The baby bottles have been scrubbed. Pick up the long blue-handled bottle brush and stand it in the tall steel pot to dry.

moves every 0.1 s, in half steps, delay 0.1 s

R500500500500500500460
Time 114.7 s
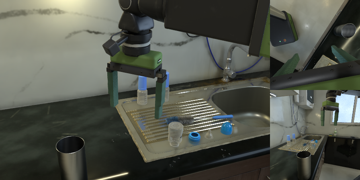C527 R499589397500600500410500544110e518522380

R506500508500502500460
R514500523500506500460
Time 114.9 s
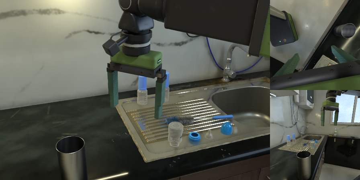C527 R500589397500600500410500544094e518522381

R529500545500512500464
R540500563500518500500
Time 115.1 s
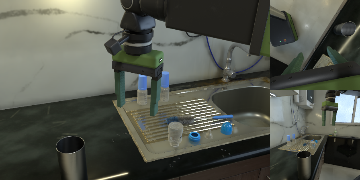C527 R502589401500600500412500547066e520522384

R552500580500522500500
R561500594500528500500
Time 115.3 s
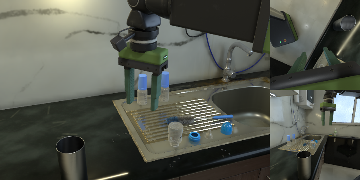C527 R506589407500600500415500553058e523522389

R565500603500530500500
R567500608500532500500
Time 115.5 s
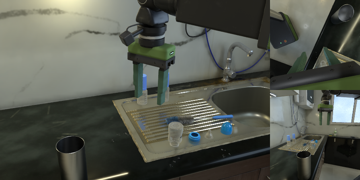C527 R512589416500600499420500560058e528522398

R567500608501534499500
R568500606503534500500
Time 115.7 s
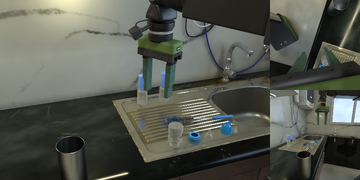C527 R518589426500600499427500568058e533522407

R568500606503534500500
R568500606503534500500
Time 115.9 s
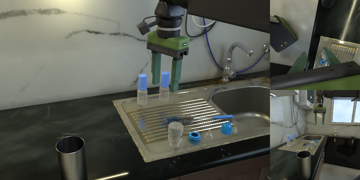C527 R524589435499600500434500575058e538522415

R568500606501534499500
R568500606501534499500
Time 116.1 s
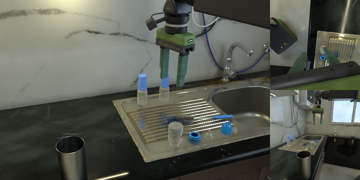C527 R530589445500600500443500582058e543522423

R568500606500532500500
R567500608500530500500
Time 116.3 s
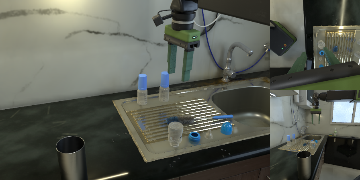C527 R536589454500600500452500588058e548522432

R567500608500528500500
R567500608501528499500
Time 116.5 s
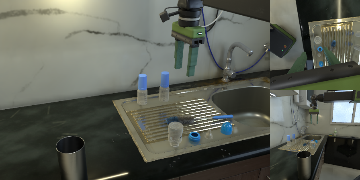C527 R540589462500600499458500591058e550522437

R568500606503526500500
R568500606503524500500
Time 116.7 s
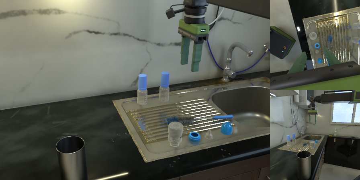C527 R548589474500600499468500595058e557522451

R568500606503522500500
R568500606501520499500
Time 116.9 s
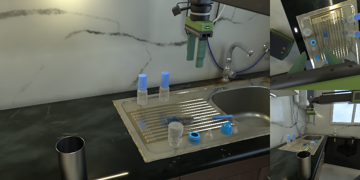C527 R554589483499600500475500597058e563522460

R565500601501516499500
R559500592500512500500
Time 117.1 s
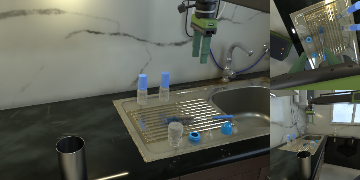C527 R560589492500600500480500598058e567522469

R547500576501508501500
R538500559
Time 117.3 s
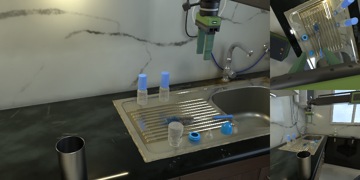C527 R565589500499600500483500599058e572522476

R523500537501502499500
R512500519
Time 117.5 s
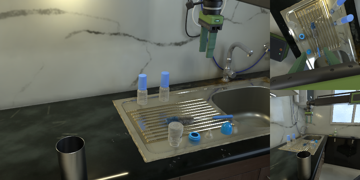C527 R567589504499600500484500599058e574522480

hold
hold
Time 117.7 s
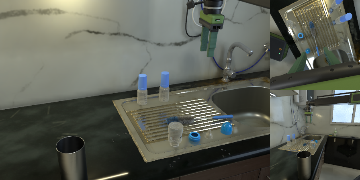C527 R568589505500600500484500599058e574522481

hold
R500502500
R500508500e501510499
R500520500e501520499
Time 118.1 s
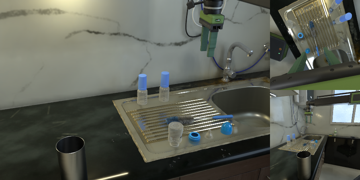C527 R568589505500600500484500599058e574522480

R500530500e501530499
R500542500e501540499
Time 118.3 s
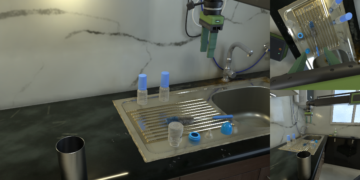C527 R568591505500600500484500599058e574525480

R500550500e501548499
R500560500e501554499
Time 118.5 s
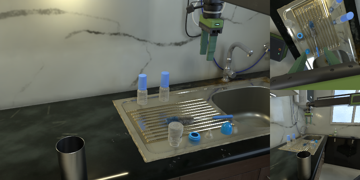C527 R568595505500600500484500599058e574529480

R500566500e501554499
R500566500e501554499
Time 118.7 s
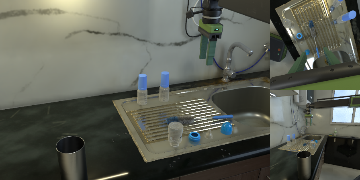C527 R568600505500600500484500599058e574534480

R500566500e501554499
R500568500e501554499
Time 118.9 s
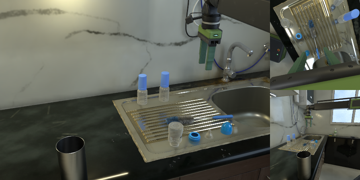C527 R568605505500600500484500599058e574539480

R500568500e501554499
R500568500e501554499
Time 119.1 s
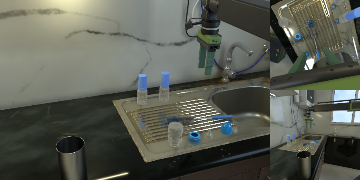C527 R568610505500600500484500599058e574544480

R500566500e501554499
R500566500e501554499
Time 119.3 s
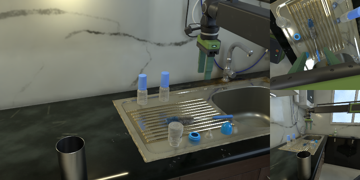C527 R568615505500600500484500599058e574549480

R500566500e501554499
R500566500e501554499
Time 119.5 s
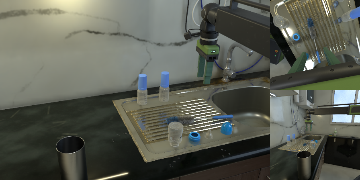C527 R568620505500600500484500599058e574554480

R500566500e501554499
R500568500e501554499
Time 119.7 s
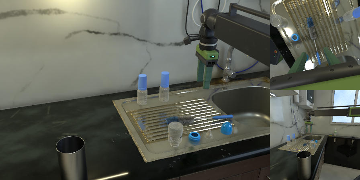C527 R568625505500600500484500599058e574559480

R500566500e501554499
R500568500e501554499
